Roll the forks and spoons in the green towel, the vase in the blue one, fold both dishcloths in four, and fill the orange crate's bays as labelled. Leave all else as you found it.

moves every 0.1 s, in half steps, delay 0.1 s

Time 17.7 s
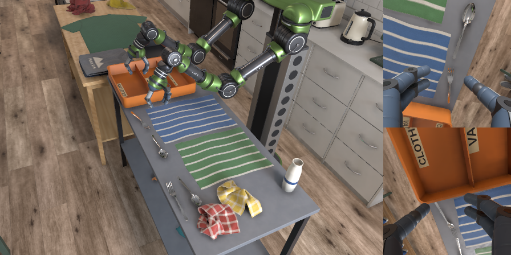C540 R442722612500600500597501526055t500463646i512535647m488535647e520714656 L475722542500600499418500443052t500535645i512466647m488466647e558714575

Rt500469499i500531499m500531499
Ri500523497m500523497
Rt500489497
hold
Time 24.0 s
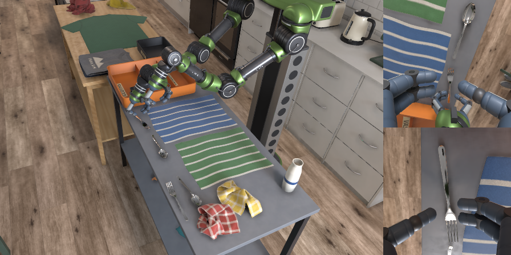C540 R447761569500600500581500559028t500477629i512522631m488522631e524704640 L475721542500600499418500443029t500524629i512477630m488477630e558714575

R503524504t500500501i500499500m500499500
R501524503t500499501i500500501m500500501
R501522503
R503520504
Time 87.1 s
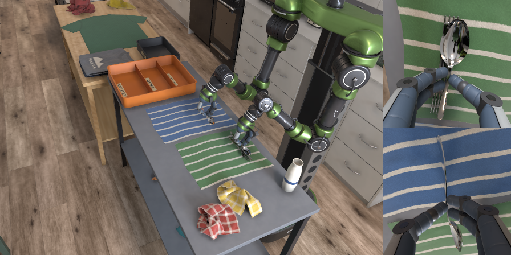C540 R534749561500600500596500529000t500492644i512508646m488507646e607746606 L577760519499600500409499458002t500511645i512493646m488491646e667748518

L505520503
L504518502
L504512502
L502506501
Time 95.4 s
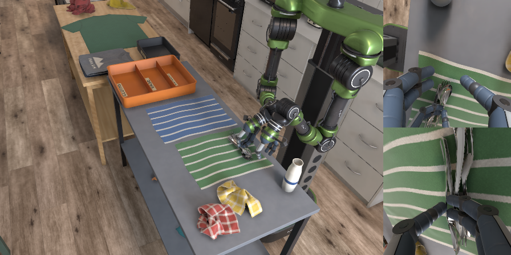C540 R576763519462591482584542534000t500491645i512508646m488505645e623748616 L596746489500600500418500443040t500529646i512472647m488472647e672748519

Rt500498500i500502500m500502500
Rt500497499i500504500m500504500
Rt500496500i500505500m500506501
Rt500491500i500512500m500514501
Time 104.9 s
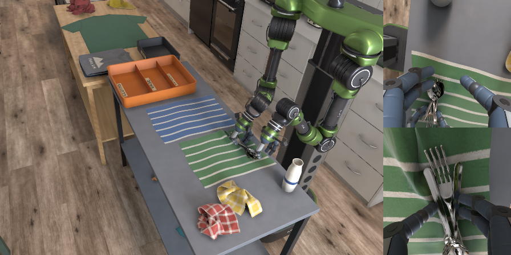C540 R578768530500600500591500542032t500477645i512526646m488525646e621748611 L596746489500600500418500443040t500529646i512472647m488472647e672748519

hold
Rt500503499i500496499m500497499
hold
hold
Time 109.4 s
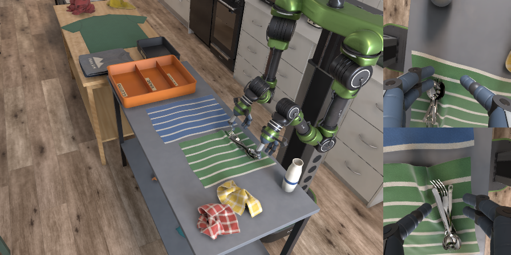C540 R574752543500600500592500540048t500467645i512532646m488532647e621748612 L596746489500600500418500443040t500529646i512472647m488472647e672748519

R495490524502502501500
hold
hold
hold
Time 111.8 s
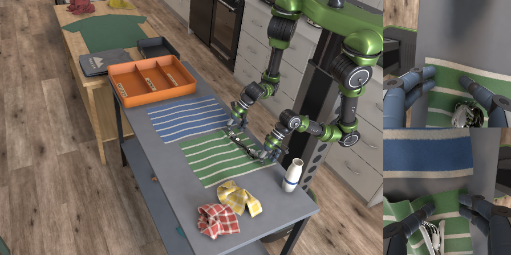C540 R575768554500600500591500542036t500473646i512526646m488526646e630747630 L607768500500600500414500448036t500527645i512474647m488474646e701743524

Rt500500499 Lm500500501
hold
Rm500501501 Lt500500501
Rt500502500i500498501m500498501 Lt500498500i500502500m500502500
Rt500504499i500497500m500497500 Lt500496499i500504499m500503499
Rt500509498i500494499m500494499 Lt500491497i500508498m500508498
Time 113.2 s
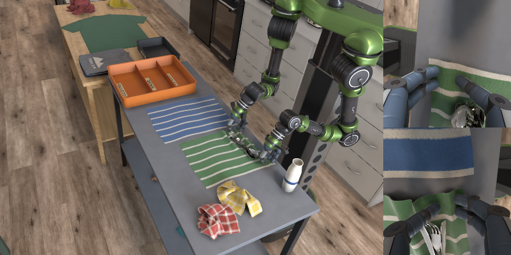C540 R575768554500600500591500542023t500480645i512520646m488520646e630747630 L607768500500600500414500448026t500522645i512479646m488479646e701743524

Rt500501500i500500501m500500501 Lt500499500i500501500m500501500
Rt500507498i500495499m500494499 Lt500493498i500506499m500505499
Rt500513496i500491497m500490497 Lt500488496i500510497m500509497
Rt500512496i500490497m500490497 Lt500488495i500511497m500509497
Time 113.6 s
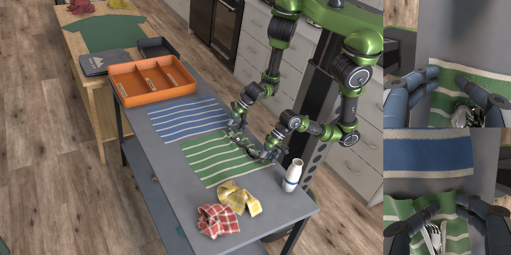C540 R575768554500600500591500542020t500482644i512519646m488519646e630748629 L607768500500600500414500448021t500519645i512481646m488481646e701743524

Rt500509497i500492498m500493498 Lt500491497i500508498m500508498
Ri500495499m500495499 Lt500494499i500506499m500505499
Rt500501501i500498501m500498501 Lm500504500
Rt500492504i500505503m500505503 Lt500496500i500504500m500503500
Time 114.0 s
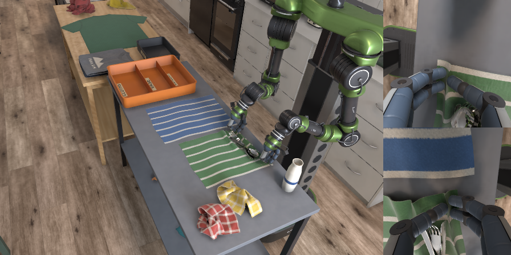C540 R575769554500600500591500542000t500493641i512510643m488510644e630748630 L607769500500600500414500448000t500508641i512491644m488490643e701743524

Rt500498502i500501501m500501501 Lm500503500
Rt500504499i500497500m500497500 Lt500499500i500502500m500501500
Rt500498502i500501502m500501502 Lt500498500i500503500m500502500
Rt500499501i500501501m500501501 Lt500497499m500503499
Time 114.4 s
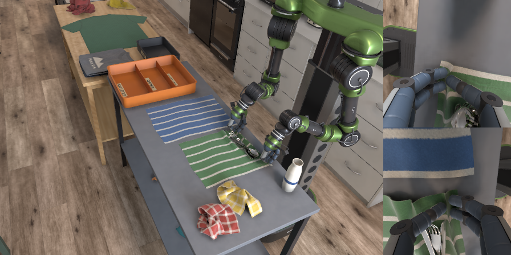C540 R575769554500600500591500542002t500492643i512510645m488510645e630748630 L607769500500600500414500448000t500507642i512492644m488492644e701743524

Rt500504498i500497499m500497499 Li500503499m500503500
Rt500497501i500503501m500503501 Lt500498499i500502499m500502500
Rt500499502i500501502m500501502
Rt500500501i500501501m500501501 Lt500494498i500505499m500504499
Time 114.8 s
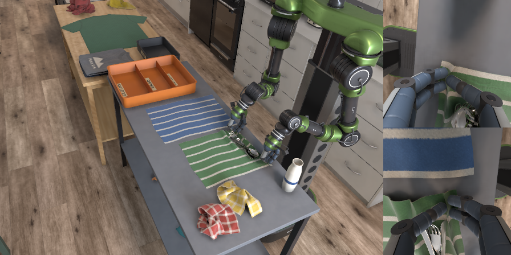C540 R575769554500600500591500542003t500490644i512510645m488510645e630748630 L607769500500600500414500448000t500507642i512492644m488492644e701743524

Rt500507497i500496499m500496499
Rt500512495i500492497m500492497 Li500505498m500505498
Rt500510495 Lt500494497i500506498
Lt500493497
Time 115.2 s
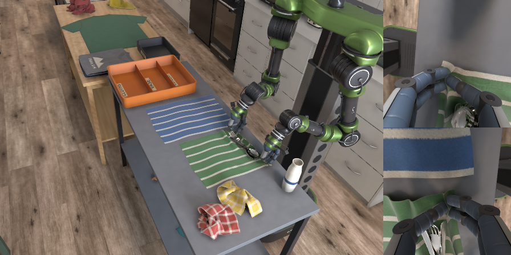C540 R575769554500600500591500542000t500494643i512507645m488507645e630748630 L607769500500600500414500448000t500506643i512493645m488493644e701743524

Lm500505498
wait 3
R499496502501500498500 L498496499
R499490502502500496500 L496492498501500498500
R497486501502500496500 L495488497502500496500
R498484499502500496500t500507497 L495484497503500495500
R498484499503500495500 L495484497503500495500m500506498
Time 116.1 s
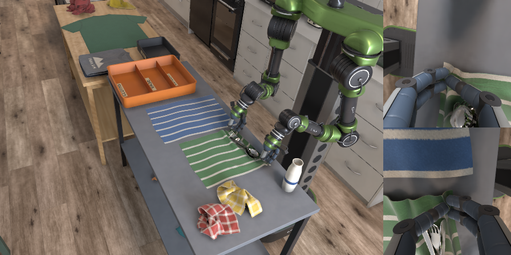C540 R575767554502600501591498542000t500494643i512507645m488507645e630748628 L606768500501600500414501448000t500506642i512493645m488493645e699744524

R498482499503500495500 L496484498503500495500
R497482501503500495500 L495486497503500495500
R497484501503500495500 L493484497503500495500
R496484500503500493500 L493484497503500493500i500506498
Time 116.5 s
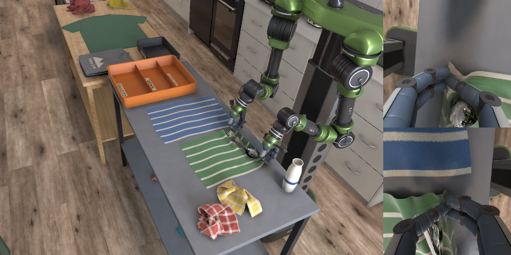C540 R574765554505600502591495542000t500494643i512507645m488507645e628748625 L605765499504600502415505448000t500506643i512494645m488493645e694745523

R493484497504500491500i500494498 L491484496504500491500
R491486496504500491500 L489486495504500491500
R491486496506502492500 L487486494504500491500
R490486498506502492500t500508497 L485486493505500489500t500493497
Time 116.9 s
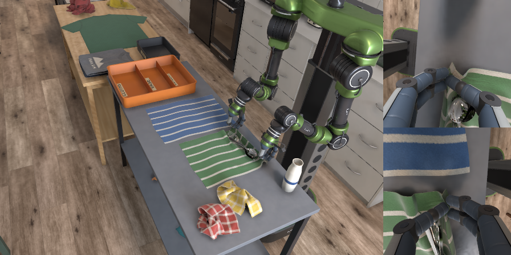C540 R573762553510599504590489542000t500494643i512507645m488507645e625748620 L603762498509599504415510448000t500506643i512494645m488493645e687747522

R490484498505502489500 L487486494505500489500
R490484498505502489500m500494498 L488484492505500489500
R491484496505502489500 L488484492504500491500
R489484495504502491500t500508496i500493497 L487484494504500491500
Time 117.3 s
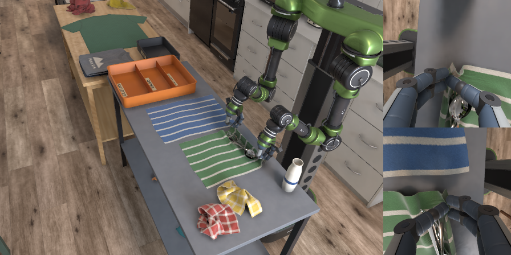C540 R571760553516598508590482540000t500494643i512507645m488507645e621748614 L601760497516598507416517449000t500506643i512494645m488493645e678748520

R490486498504500491500 L487486494504500491500
R490486498504500491500 L487486494505500489500
R490486498507500490500 L487486494505500489500
R488484497507502490500 L485484493505500489500
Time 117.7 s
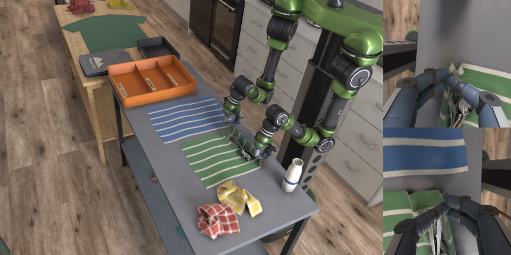C540 R569757552522597510589476539000t500494643i512507645m488507645e616748609 L598758496522597510417524449000t500506643i512494645m488493645e669748518

R489484495505502489500 L488484492504500491500
R491484496504502491500 L488484492504500491500
R490486498504502491500 L489486495504500491500
R494490499 L491490496
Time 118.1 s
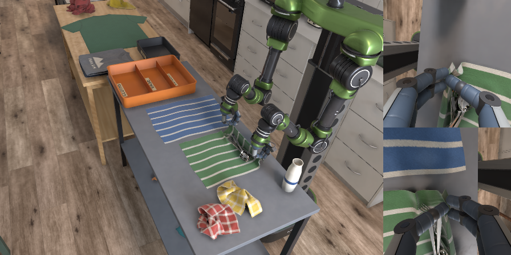C540 R567754551528595513587469537000t500494643i512507645m488507645e612747604 L596755495528595513419530450000t500506643i512494645m488493645e661748516

L496494498502500496500
hold
hold
hold
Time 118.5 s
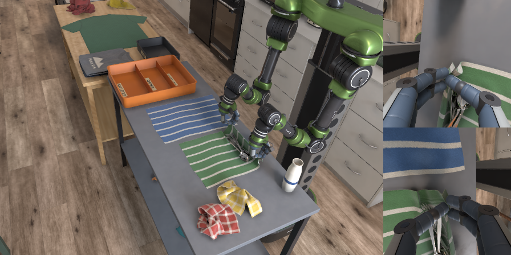C540 R566753550531594514587466536000t500494643i512507645m488507645e610746602 L595754494531594514420534451000t500506643i512494645m488493645e658748514

R494502499 L495500497
R486504496 L485502493
R481504493501500498500 L480504491
R482504492 L478504490501500498500
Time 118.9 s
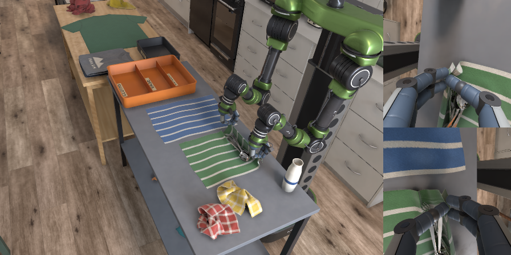C540 R566754550531594514587466536000t500494643i512507645m488507645e609746601 L594754494531594514420534451000t500506643i512494645m488493645e657747514

R482504492 L478502490
R482504492 L478502490499498497500
R481504493500500500500 L480502491
R479504493 L480504491
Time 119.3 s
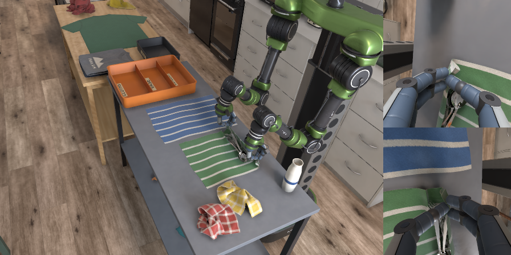C540 R562755548532594515586465536000t500494643i512507645m488507645e607745600 L589755492532594515420535451000t500506643i512494645m488493645e653747513

R481504493501500498500 L480504491
R482506492 L480506491501498498500
R484508492502500496500 L480506491
R484510492502500496500 L482508492502500496500
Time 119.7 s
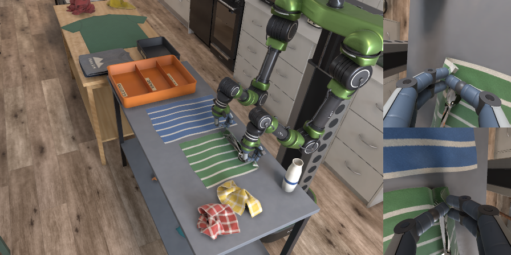C540 R558756547533593515586464536000t500494643i512507645m488507645e605744598 L585756490532593515421535450000t500506643i512494645m488493645e649746512

R485510493502500496500 L484510492503500495500
R485512495503500495500 L484512492503500495500
R485512495503500495500 L484512492503500495500
R485512495503500495500 L485512493503500495500
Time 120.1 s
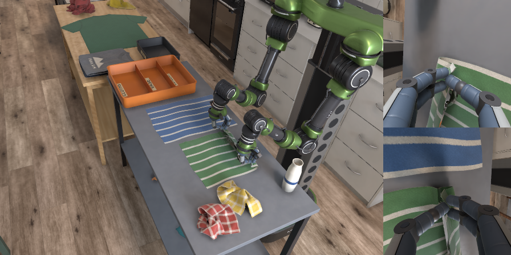C540 R555758545535592517585461536000t500494643i512507645m488507645e602743596 L582758488535592516422539450000t500506643i512494645m488493645e646745510

R487514494503500495500 L485512493503500495500
R487514494503500495500 L485514493503500495500
R489516495503500495500 L487514494502500496500
R488516497502500496500 L489514495502500496500
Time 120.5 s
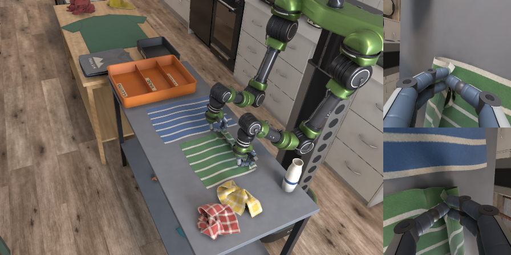C540 R553760544539590518583457535000t500494643i512507645m488507645e600742594 L579760487539590518424542451000t500506643i512494645m488493645e643744509

R488516497502500496500 L489516495502500496500
R490516498 L491516496502500496500
R491518496502500496500 L491518496
R493518497 L493516497501500498500
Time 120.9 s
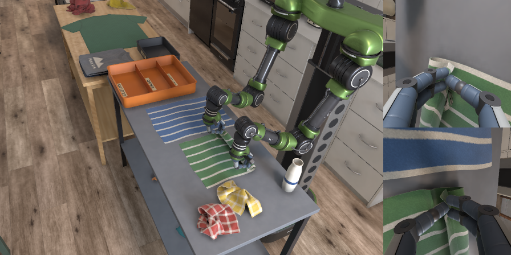C540 R551763543541589519582454534000t500494643i512507645m488507645e598741593 L577763486541589519425545452000t500506643i512494645m488493645e641743508

R495512497 L495512497
hold
hold
hold
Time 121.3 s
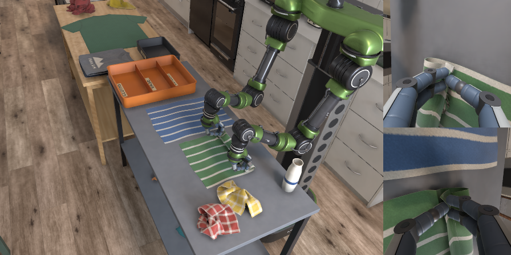C540 R549766542543588520581453534000t500494643i512507645m488507645e598741593 L576766485542589520425546452000t500506643i512494645m488493645e640743508

hold
Rt500502498i500498499m500499499 Lt500499499i500501499m500501499
R499498502t500492501i500507501m500508501 L500498500t500509502i500492501m500493501
Rt500485502i500513502m500514502 Lt500515503i500486502m500487502
Rt500484503i500514502m500514502 Lt500516503i500486502m500487502
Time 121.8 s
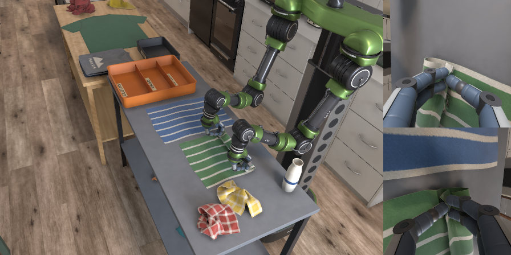C540 R549766542542588520581453534000t500492643i512508645m488508645e598741593 L576766485542589520425546452000t500508643i512493645m488492645e640743508

R502498501t500490501i500509501m500509501 Lt500510501i500491501
Lt500504500
Rm500501500
hold
